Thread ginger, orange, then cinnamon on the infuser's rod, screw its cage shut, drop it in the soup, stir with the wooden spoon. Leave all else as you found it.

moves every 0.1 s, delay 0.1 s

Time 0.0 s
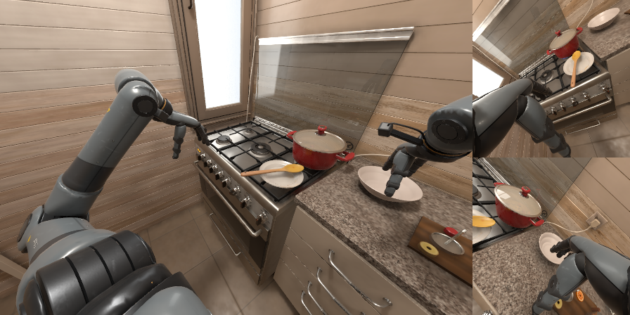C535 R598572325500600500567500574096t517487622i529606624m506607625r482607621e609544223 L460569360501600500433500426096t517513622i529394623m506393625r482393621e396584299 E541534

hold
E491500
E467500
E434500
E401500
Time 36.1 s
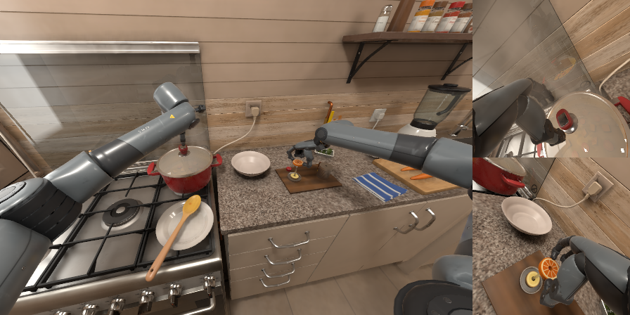C535 R568609393500600500445500584023t517519607i526574609m506544566r487542559e605545289 L440577395495599511542512410062t517493624i527414625m506414625r484414621e413558289 E485534

R500509499m500500498
R500512500t501503500i500497499m500500499
R500517500t501502500m500500501r500499501
R500523500m500500502
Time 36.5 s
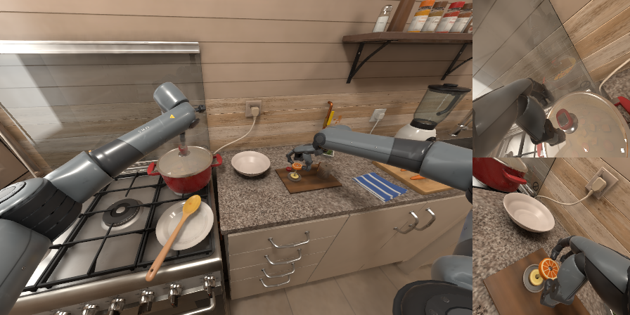C535 R568614393500600500445500584023t517519607i526574609m506544564r486543557e605546289 L440576395495599511542512410062t517493624i527414625m506414625r484414621e413558289 E485534

R500526500m500500503r500499502
R500524499
R500519500i500498500m500500501e498504503
R500511500t500501500i500499500m500500499r500500499e498501503
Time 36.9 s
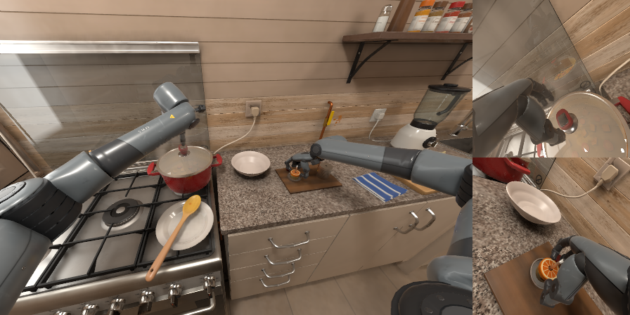C535 R568625392500600499445500584024t517519608i526574609m506544567r487541559e604549291 L440577395495599511542512410062t517493624i527414625m506414625r484414621e413558289 E485534

Rt500499500i500501500
R500500499
Rt500498500i500502500
Rt500498500
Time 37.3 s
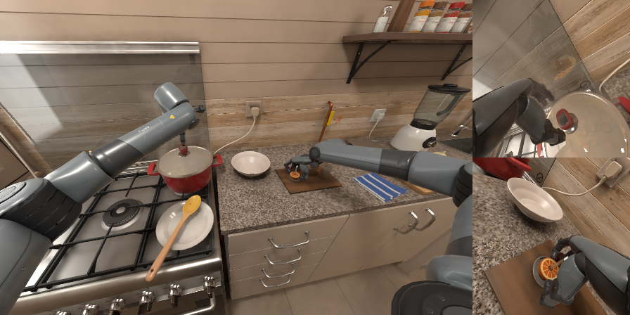C535 R568627392500600500445500584026t517518608i527576609m506544566r487541558e604550292 L440577395495599511542512410062t517493624i527414625m506414625r484414621e413558289 E485534

Rt500498500
Rm500500501r500500501
Rm500499504r500499504
Rm500500506r500499506
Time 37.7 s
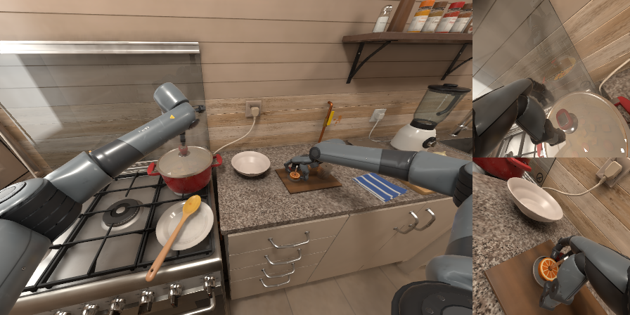C535 R568627392500600500445500584028t517516608i527577609m506544567r487541559e604550291 L440577395495599511542512410062t517493624i527414625m506414625r484414621e413558289 E485534

Rm500500506r500499506
R500498500m500500504
R500488500m500500503r500500502
R499476500r500500501
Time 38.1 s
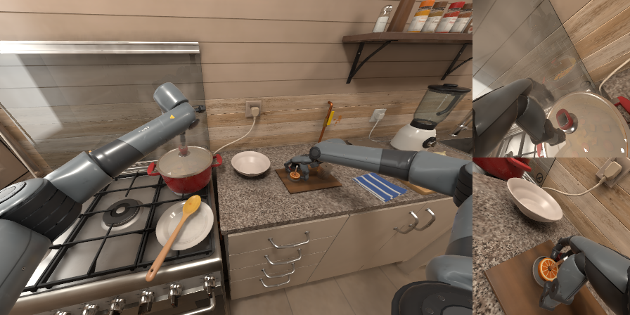C535 R568626392500600500445500584028t517515608i527577609m506544573r487540566e604550291 L440577395495599511542512410062t517493624i527414625m506414625r484414621e413558289 E485534

R499462500r500500501
R500455500
R500459500
R500470499
